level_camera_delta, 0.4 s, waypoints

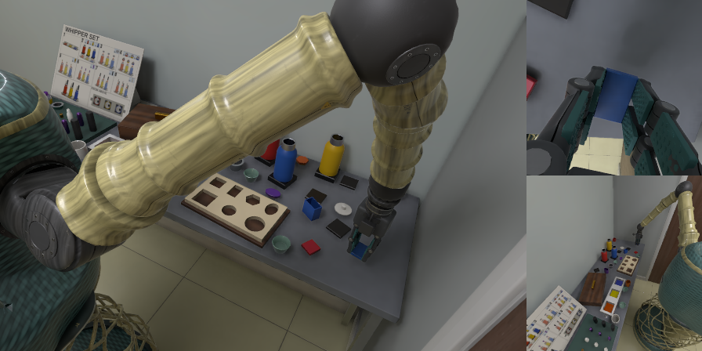R 334 690 575, 2 100 0, 79 -1 -61, 29. Base. Camera 765, 7 63 77, 99 -10 0

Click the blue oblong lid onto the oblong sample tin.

R469480559500450500489 B500500500
